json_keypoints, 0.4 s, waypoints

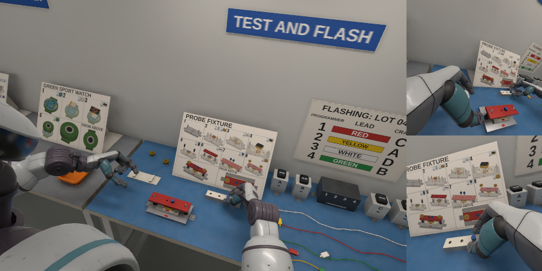R 725 -190 37, 6 69 -73, 100 -8 1, 13, tips 22 35 153, 23 81 155, 9 54 93. L 534 169 131, 14 -78 -61, -99 -17 0, 35, tips 22 -20 153, 21 -96 155, 9 -54 93. Camera 50 -398 858, 72 37 -59, 49 -87 4
{"right": {"points": [717.7, -272.4, 124.1, 708.7, -188.8, 37.0, 741.3, -191.5, 37.2], "thumb": [21.7, 34.6, 152.9], "index": [23.2, 81.4, 155.2], "middle": [8.8, 54.0, 93.3]}, "left": {"points": [517.7, 262.9, 203.9, 507.2, 164.6, 130.6, 561.1, 173.9, 130.8], "thumb": [21.6, -19.7, 153.3], "index": [21.2, -95.5, 155.0], "middle": [8.9, -54.0, 92.5]}}

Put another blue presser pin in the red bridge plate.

{"right": {"points": [717.6, -272.8, 124.5, 712.1, -189.6, 37.2, 737.9, -191.7, 37.4], "thumb": [21.7, 38.7, 153.0], "index": [23.7, 75.9, 155.2], "middle": [8.8, 54.5, 92.8]}, "left": {"points": [517.7, 262.9, 203.8, 507.2, 164.6, 130.5, 561.0, 173.9, 130.7], "thumb": [21.7, -19.7, 153.3], "index": [20.9, -95.5, 155.0], "middle": [8.9, -54.5, 92.2]}}
